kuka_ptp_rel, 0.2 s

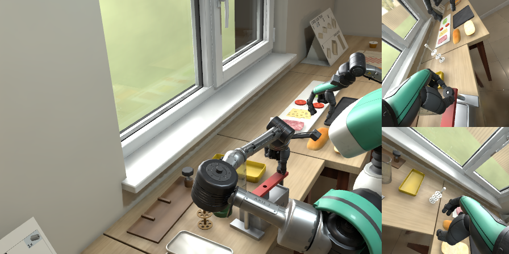R joints 152 87 -106 123 -90 88 -144, 435 -321 236, -1 0 -100, 100 1 -1, 44, tips 15 18 124, 23 76 125, 6 77 125, -10 40 66, -22 39 60. L joints 121 30 -94 117 84 -59 43, 421 -69 134, 0 1 -100, -64 77 1, 11, tips 23 -31 123, 15 -68 124, 7 -45 62, -10 -43 55, -22 -42 51. Torso joints 191. Base. Camera -249 908 897, 66 -59 -46, -69 -72 -6

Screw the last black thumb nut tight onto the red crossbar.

R: PTP_REL {A1 -0.07, A2 -0.36, A3 -0.06, A4 -0.09, A5 -0.01, A6 -0.08, A7 0.21}
R: GRIP(43.3)
L: PTP_REL {A1 0.35, A2 0.12, A3 -0.39, A4 0.46, A5 -1.10, A6 -0.80, A7 2.45}
L: GRIP(0.4)
